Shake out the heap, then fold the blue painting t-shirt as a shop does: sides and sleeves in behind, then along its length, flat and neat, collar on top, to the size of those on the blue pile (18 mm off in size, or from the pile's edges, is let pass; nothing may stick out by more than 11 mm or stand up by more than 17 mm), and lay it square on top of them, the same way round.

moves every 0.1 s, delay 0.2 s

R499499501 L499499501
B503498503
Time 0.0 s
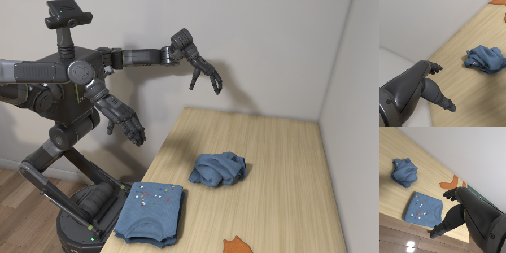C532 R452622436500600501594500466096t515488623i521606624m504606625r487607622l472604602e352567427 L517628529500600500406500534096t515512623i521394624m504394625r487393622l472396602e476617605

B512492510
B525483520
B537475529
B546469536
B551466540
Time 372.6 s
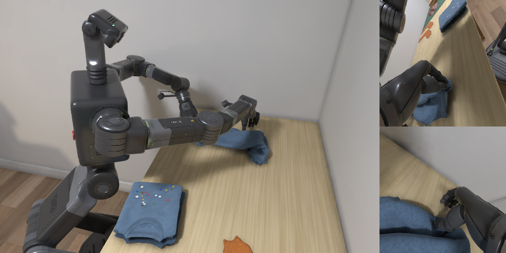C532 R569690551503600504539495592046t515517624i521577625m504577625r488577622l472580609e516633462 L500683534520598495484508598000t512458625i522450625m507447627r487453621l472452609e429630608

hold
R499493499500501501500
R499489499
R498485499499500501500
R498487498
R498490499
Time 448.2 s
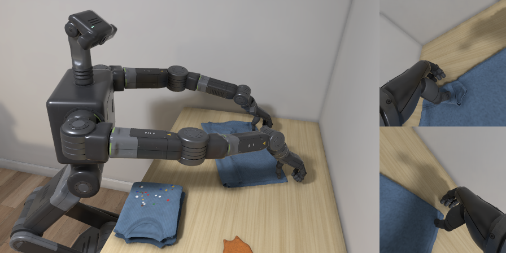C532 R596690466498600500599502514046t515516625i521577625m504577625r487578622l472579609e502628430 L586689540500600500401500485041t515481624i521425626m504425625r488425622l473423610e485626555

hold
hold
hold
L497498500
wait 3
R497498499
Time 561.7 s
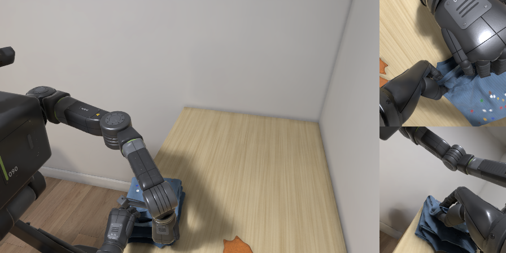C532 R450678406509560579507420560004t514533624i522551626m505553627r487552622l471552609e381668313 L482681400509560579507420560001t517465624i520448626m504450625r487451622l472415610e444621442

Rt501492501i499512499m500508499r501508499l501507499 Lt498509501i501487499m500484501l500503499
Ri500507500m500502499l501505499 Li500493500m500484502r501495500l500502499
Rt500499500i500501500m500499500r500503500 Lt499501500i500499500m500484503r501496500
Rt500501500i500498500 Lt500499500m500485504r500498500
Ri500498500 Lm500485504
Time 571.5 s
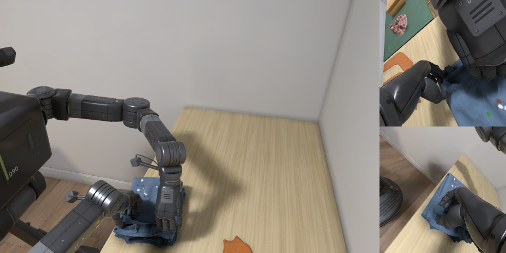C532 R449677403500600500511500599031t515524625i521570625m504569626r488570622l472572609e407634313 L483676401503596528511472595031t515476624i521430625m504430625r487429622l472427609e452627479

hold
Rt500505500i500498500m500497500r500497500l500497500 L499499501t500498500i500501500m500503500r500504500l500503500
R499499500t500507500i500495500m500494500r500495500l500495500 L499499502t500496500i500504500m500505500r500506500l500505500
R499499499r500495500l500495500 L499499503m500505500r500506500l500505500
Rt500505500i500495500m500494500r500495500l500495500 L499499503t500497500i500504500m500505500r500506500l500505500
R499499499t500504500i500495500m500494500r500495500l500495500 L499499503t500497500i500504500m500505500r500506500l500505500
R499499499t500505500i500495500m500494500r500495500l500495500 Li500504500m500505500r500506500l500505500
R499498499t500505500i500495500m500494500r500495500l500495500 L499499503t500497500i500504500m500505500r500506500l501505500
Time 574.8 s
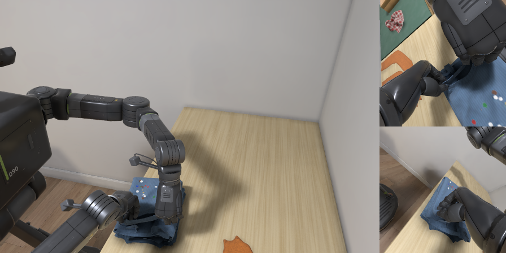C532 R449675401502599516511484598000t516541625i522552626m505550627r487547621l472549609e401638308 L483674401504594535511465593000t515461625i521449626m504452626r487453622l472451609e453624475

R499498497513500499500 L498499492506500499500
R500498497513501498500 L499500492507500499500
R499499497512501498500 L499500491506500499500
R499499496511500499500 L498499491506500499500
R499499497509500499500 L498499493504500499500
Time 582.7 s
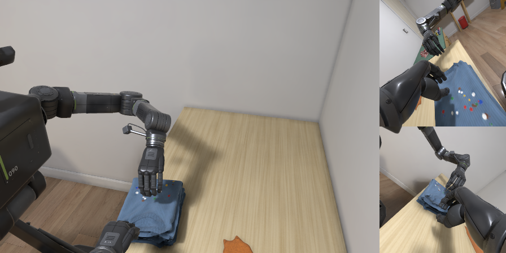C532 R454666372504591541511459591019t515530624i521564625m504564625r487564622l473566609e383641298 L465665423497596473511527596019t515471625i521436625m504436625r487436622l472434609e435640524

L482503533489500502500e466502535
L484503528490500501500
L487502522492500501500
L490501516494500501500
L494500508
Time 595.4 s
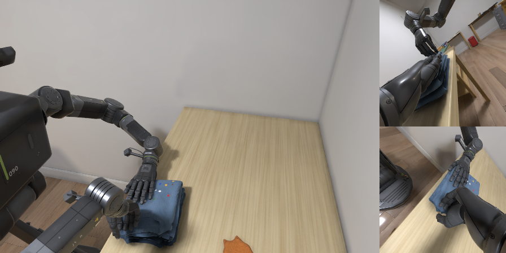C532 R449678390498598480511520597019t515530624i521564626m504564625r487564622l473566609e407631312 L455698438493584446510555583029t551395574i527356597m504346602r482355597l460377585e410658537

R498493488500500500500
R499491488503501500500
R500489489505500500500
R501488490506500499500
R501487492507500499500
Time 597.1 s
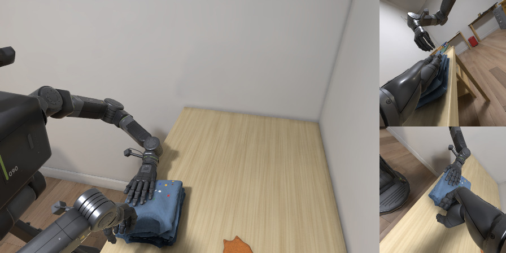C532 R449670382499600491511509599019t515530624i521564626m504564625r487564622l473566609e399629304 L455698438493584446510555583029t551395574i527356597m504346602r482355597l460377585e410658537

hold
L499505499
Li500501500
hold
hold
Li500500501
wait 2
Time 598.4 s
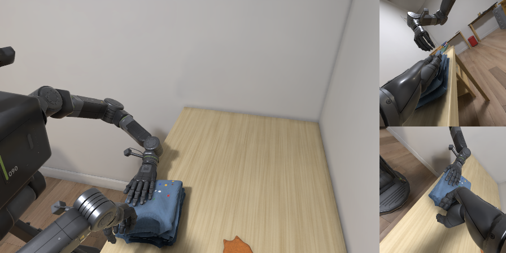C532 R449670382499600491511509599019t515530624i521564626m504564625r487564622l473566609e399629304 L455698438493584446509554583028t552395574i527357597m504346602r482355597l461377585e411658537

L499487499
L499482499501500499500t501500500l499500499
L499481500t503500500
L500482501t502500500i500500499
L502484501501500500500t502501500
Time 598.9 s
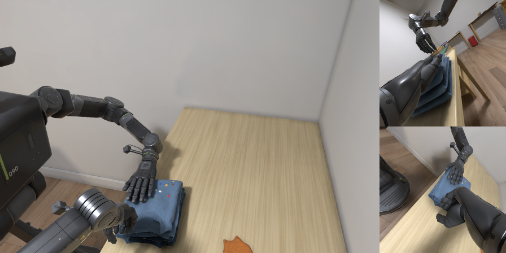C532 R449670382499600491511509599019t515530624i521564626m504564625r487564622l473566609e399629304 L455693438494584447510554584028t552395574i527357597m504346602r482355597l460378585e411656538

L505485500
L509486499i500499500
L513487499t501500500
L516488498501500500500
L518490499
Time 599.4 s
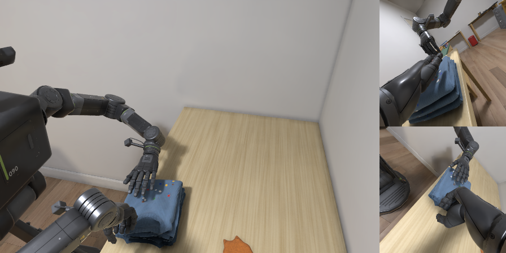C532 R449670382499600491511509599019t515530624i521564626m504564625r487564622l473566609e399629304 L459685438494585448510553584030t556396574i527356596m504346602r482355597l460378585e414653538

L518492498e513497491
L517495499
L517497499501500499500
L516499499
L516500498
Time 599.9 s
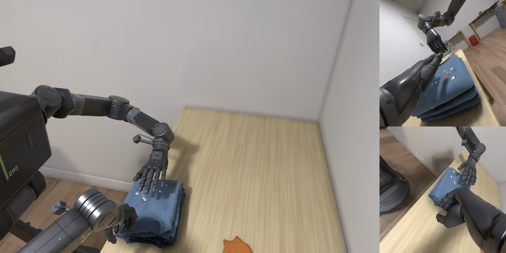C532 R449670382499600491511509599019t515530624i521564626m504564625r487564622l473566609e399629304 L468682437494586449510552585030t556396574i527356597m504346602r482355597l460378585e420652534

L517501498
L517502498501500500500
L516502498
L515503499
L511504499
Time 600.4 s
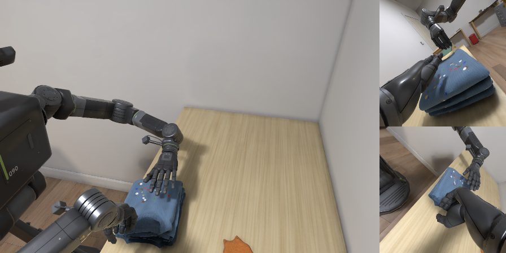C532 R449670382499600491511509599019t515530624i521564626m504564625r487564622l473566609e399629304 L476683437494586450510551586030t556396574i527356597m504346602r482355597l460378585e424653529

L508502499
L504501499
hold
hold
hold
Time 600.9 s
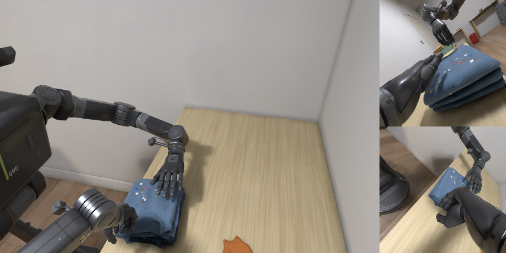C532 R449670382499600491511509599019t515530624i521564626m504564625r487564622l473566609e399629304 L481685436494586450510551586030t556396574i527356597m504346602r482355597l460378585e427654525

Rt503501500i500503500
Rt524510498i501522501m499511504r500504501
Rt544529487i503553492m499540505r498522503l497509501
Rt545546471i504564480m500568492r497551497l492526497
Rt523555459i504549475m501570475r496562484l489544485
Rt494548462i502524482m501544475r498547479l490540480
Rt489527478i501509491r498529479l496524484
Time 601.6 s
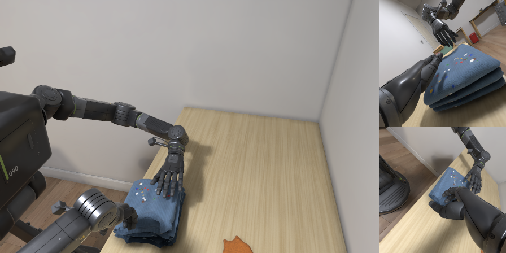C532 R449670382499600491511509599039t560557612i524615619m503606630r485591625l469578609e399629304 L481685436494586450510551586030t556396574i527356597m504346602r482355597l460378585e427654525

Rt492510491i501506493m500507493l500509493
Rt495503499m500504496r499507493l500506494
R500500500501500500500l500505495
R500502501502500499500t498501500r500501499
R500504503504500499500
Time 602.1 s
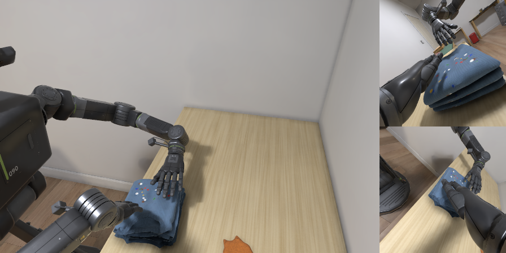C532 R449670382499600491511509599029t558603574i527642597m504653603r482644599l461619589e399629304 L481685436494586450510551586030t556396574i527356597m504346602r482355597l460378585e427654525

R500506505506500499500t501500500 L499500500
R500508506508500499500 L499501500
R500510507510500499500t501500500 L499501500
R500510507511501499500t499500500 L499501500
R501510508511501498500 L499501500
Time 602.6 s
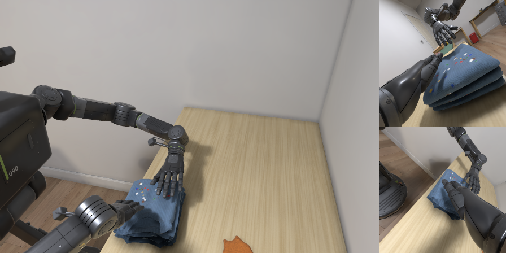C532 R450673384500600501511499599030t557603574i527643596m504653602r482645598l460623585e396634304 L481685436494586450510551586030t556396574i527356597m504346602r482355597l460378585e427655525

R501510508510500498500t499500500 L499501499
R501511509510500498500 L499501499
R500510509510500499500 L499502499
R500510510510500499500 L499502500499499500500
R500509510510500499500 L499502500
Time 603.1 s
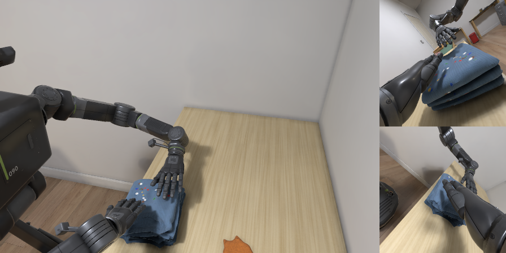C532 R450678389502598518511482598030t556604574i527643596m504653602r482645598l460623585e393640303 L481686436494586450510551586030t556396574i527356597m504346602r482355597l460378585e427655524

R501509512509500499500 L499502500
R501508513508500499500 L500502499
R501508515507500499500 L500502499
R501508514507500499500 L500503499
R500508514507500499500 L499504499499500500500
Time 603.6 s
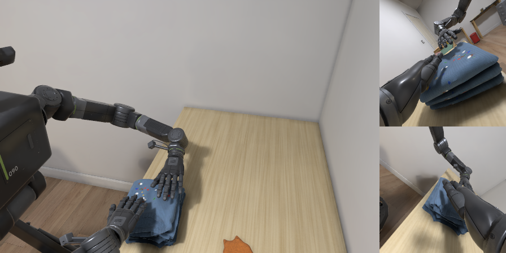C532 R451683395503594534511466593030t556604574i527643596m504653602r482645598l460623585e391648306 L481688436494586449509551585030t556396574i527356597m504346602r482355597l460378585e426656524

R500509513507500499500 L499504499
R500509511507500498500 L500503499
R500509508507501498500e497512505 L500503499
R500508505506501499500 L499504499e502500499
R499509502505500500500 L499505500e501500499
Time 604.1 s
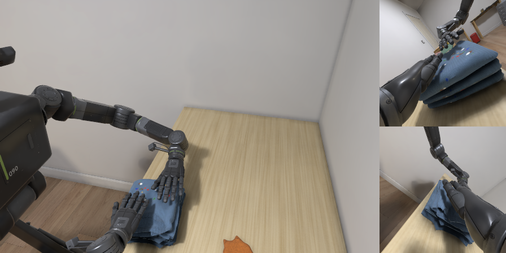C532 R452688403505589545510455589030t556604574i527643596m504653602r482645598l460623585e391656310 L481690435494585448509552585030t556396574i527356597m504346602r482355597l460378585e426657523

R499509501 L500505500e500501498
R499510500 L499506500499500500500e500503497
R499509500 L499506500
R499507500 L499505500
R499505500 L499504500
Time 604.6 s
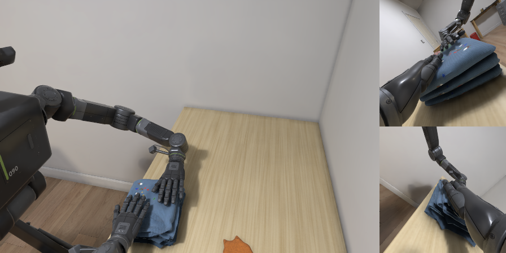C532 R452693404506586551510448585030t556604574i527643596m504653602r482645598l460623585e389660312 L481694435494585447509553584030t556396574i527356597m504346602r482355597l460378585e426658522

R499504500 L499503500
hold
hold
hold
L499500500
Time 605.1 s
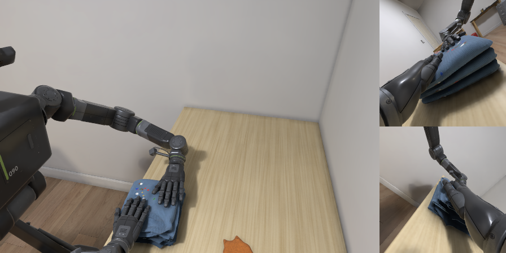C532 R452696404506586551510448585030t556604574i527643596m504653602r482645598l460623585e388661312 L481696435494585447509553584029t556396574i527356597m504346602r482355597l460378585e426659522

R499502500 L499502500
R499504500 L499504499
R499506500 L499505499
R500505500 L499505500
R500505500 L499505500
R499505500i500500501 L499505500
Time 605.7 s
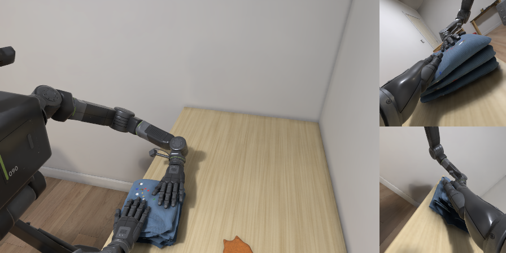C532 R452697404506586551510448585030t556604574i527643596m504653602r482645598l460623585e388662313 L481697435494585447509553584029t556396574i527356597m504346602r482355597l460378585e426660521

R499505500
Lt500501501i500501500
R499505500 L500505500
Rl499499501
L499505500
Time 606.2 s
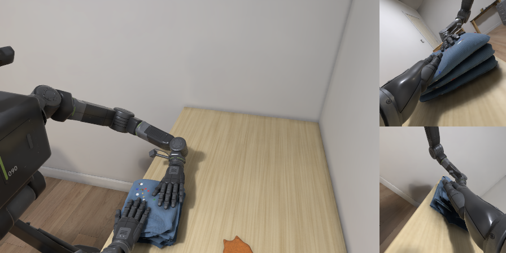C532 R452698404506586552510448585030t555604574i527644596m504654602r482645597l460623585e388662313 L481698435494585448509553584029t555396574i527356597m504346602r482355597l460378585e426660521

hold
R500506500i499499501 L499506500t502501501i500501501
Rm501499501r500499500
hold
Li500500501
Rl500499501
Rr500500501
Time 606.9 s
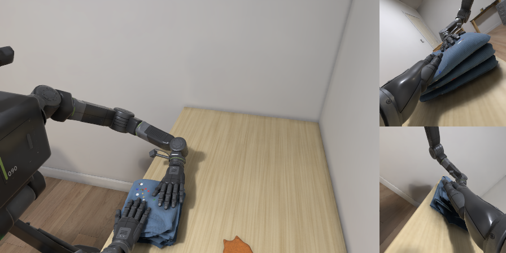C532 R452698404506586551510448585029t555604574i526643597m504653602r482645597l460623585e388662313 L481698435494585448509553585029t556396575i527357596m505346602r482355597l460378585e426660521

Rt499500500l501500500 Li499501502
Rt498501500 Lt501500500
Ri500499501
Rt498501500 Li500501501
Rm500499501
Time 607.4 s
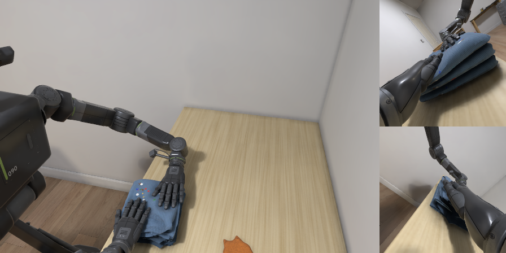C532 R452698404506586551510448585029t554604574i526643597m505653602r482645597l460623585e388662313 L481698435494585448509553585030t556396574i526356597m505346602r482355597l460378585e426660521

hold
Rt498500501 Li500501500
Rr501499501 Li500501499
Ri501500500 Lt500500501i500501499
Rl500499501 Li501497495
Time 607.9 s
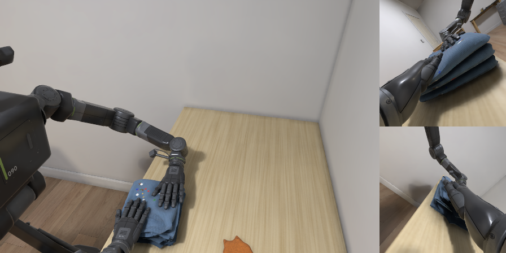C532 R452698404506585552510448585028t553605574i526643597m504653602r482645597l460623585e388663313 L481698435494585448509553584029t556396574i526358599m505346602r482355597l460378585e426660521

Rr500499501 Lt501501501i500500498
Rl499500501 Lt498500501i501497493
Lt499500501i501499495
Li501496491
Rl500500499 Li500497496
Rm500500501l500501499 Lt501501500i500497499
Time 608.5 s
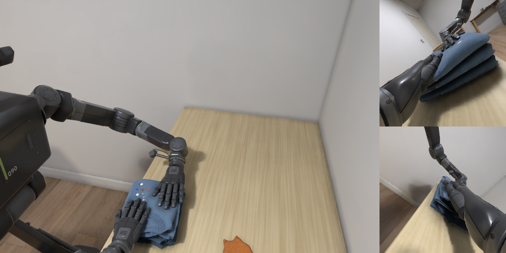C532 R452698404506585552510448585028t553605574i527644597m504653602r482644598l460623585e388663313 L481698435494585448509553584029t555396575i527357596m505346602r482355597l460378585e426660521

Rl500500499 Li499502505
Ri500499501l500499501 Lt501501500
hold
Rm500499500 Li500501502
Rr500500501
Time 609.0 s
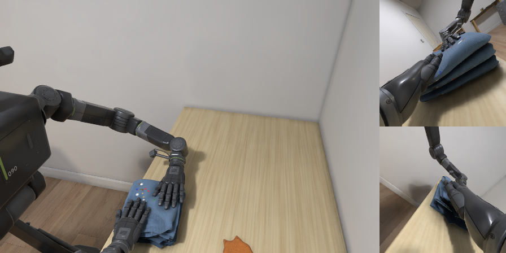C532 R452698404506585552510448585029t553605574i527644597m504654602r482644598l460623585e388663313 L481698435494585448509552585030t555396574i527355595m505346602r482355597l460378585e426660521

Rt499500500m500500499r500501500
Rm500500499
Ri500500501l501499501
R499505500m500500498r500499500
R499504500m500500497r500500499 L498503500t502501501i500501500
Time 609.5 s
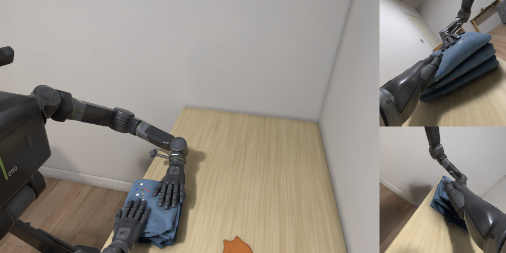C532 R452698404506585552510448585028t552605574i527643597m504652604r482645598l460623585e388663313 L481698435494585448509552585030t555396574i527356597m505346602r482355597l460378585e426660520

R499501500i500501499m500501496r500500499 L498501500
R500497500m500503493r500499499 L499498500
R499494499i500501498m500503495r500500498l499500500 L499494500
R499490499m500501500r500500498l499501499 L499490500
R499488500m500501501r499504492 L498487500499501499500
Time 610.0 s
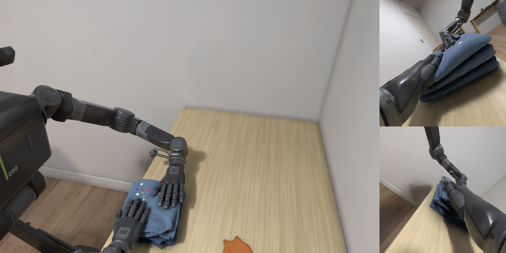C532 R452697404506586551510448585029t552605574i527645596m504654599r483642601l461622586e388662313 L481697435494585448509552585030t556397575i527357597m505346602r482355597l460378585e426660521

R499487500t502500500i500501498m500500502r499505490 L499487500
R499488500500500499500t503499500i500501498m500498503r500502496 L499488500t499499499
R500489499t503499500i500502497r500500501 L499488501
R502490499i500502497r500501501 L497489501
R507490498r500499503 L495489503
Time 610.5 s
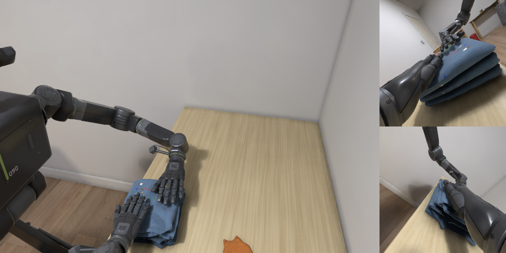C532 R452692404506586551510448585029t554605574i526642599m504655600r482646594l460623585e389660311 L481692435494585447510553584030t556397575i527357597m505346602r482355597l460378585e426658522

R512490498r500499502 L492489505501500500500
R517491497 L490490508
R519492496 L488491508
R521493495 L487493508
R521495496r500500499e515495508 L487495507501500500500i500501501
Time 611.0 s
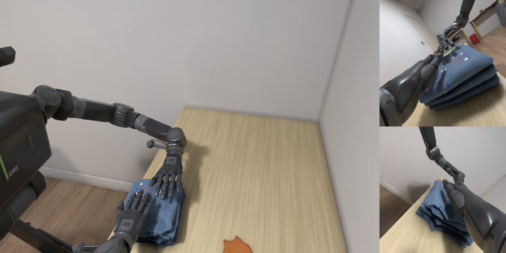C532 R457688403506586551510448585028t555604574i526641600m504653601r482645598l460623585e392658312 L479687437494585448510552585029t556396574i527357597m505346602r482355597l460378585e425656526

R521498496 L486498505i503501502
R520500496m498500501 L487499504m501499499
R522500495m496500501r496500501 L486501504i504500501m504499499e494496508
R525501495m491500501r491500501 L484503504i508499499m509499499
R524502496i500502497m484500501r494501499 L484505503i513498498m506502502
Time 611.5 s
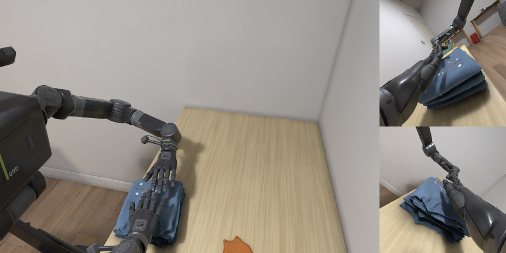C532 R467686402506586551506448586028t555604574i526641600m514654601r490644597l460623585e400657318 L474685441495586449507551585029t556396574i519358598m496346601r482355597l460378585e420654533

R520503498m484501499r499500500 L486505502m509501501
R518502496m481499501 L487504501i500499499m515501503
R511502498i500503496m492500499r501500500 L493503501i498500500
Rm502500500 Lm500501501
R501500499m504501500 L498500500
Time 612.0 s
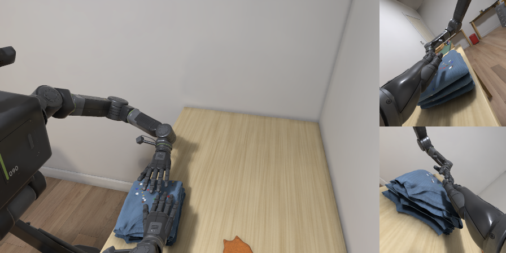C532 R477687400507586551508448585028t555604574i526640601m501653602r482645597l460623585e405657323 L468687443494586449508552585030t556396574i529356596m505346601r482355597l460378585e417653535

Rm504500500
Rm502500500
hold
R499500500 L499500499
R499502500 L499502499
R499504500 L499505498
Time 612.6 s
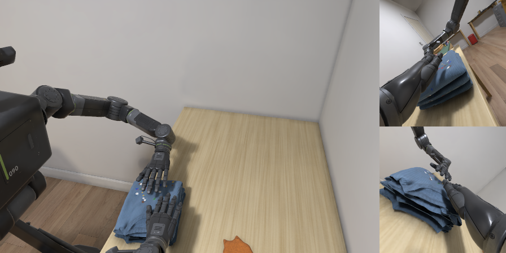C532 R478688400507586551510448585028t555604574i526640601m504653602r482645598l460623585e405657324 L467687443494586449510551585029t556396574i527356596m505347602r482355597l460378585e417654536

R499506500 L499507498
R499508500500500501500 L499508497
R499509500 L499510497
R499509500 L499510497
R498508500 L499509497
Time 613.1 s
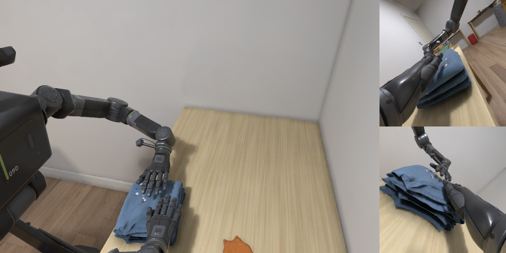C532 R478691400506586551510449585028t555604574i526640601m504654602r482645598l460623585e405658325 L467691442494586449510552585029t556396574i527356596m505347602r482355597l460378585e416656534

R498507500 L499507497500500500500
R499506500 L498506498
L498504499
R499501500
Ri500503496
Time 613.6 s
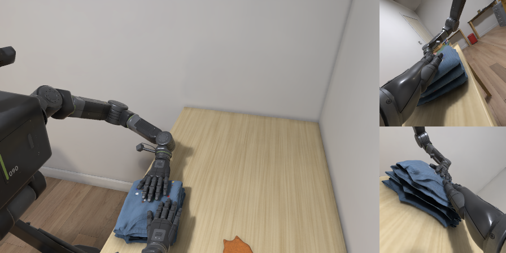C532 R478695401506586551510448585028t555604574i526641601m504654602r482645598l460623585e405660327 L467696441494586449510552585029t556396574i527356596m505347602r482355597l460378585e416658533

Ri500504495
Ri501504494
Ri501504494
Ri501503496
Ri500502497
R499501500i500501498 L500501499
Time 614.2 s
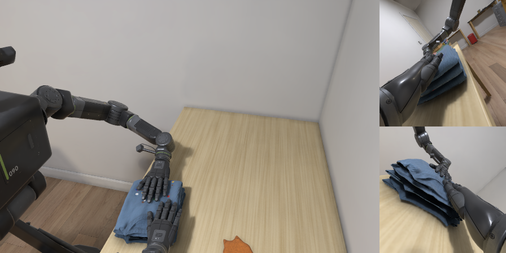C532 R478696401506586551510449585029t555604574i527643598m504654602r482645598l460623585e405660327 L467696441494586449510552585029t556396574i527356596m505347602r482355597l460378585e416658533

R499504500 L500504499
R499506500 L499505499
R499505500i500503496 L498505499
R499505500 L499505499
R500505500i500503495 L499506499t500500501
R500504499499500500500t501500500 L499505499
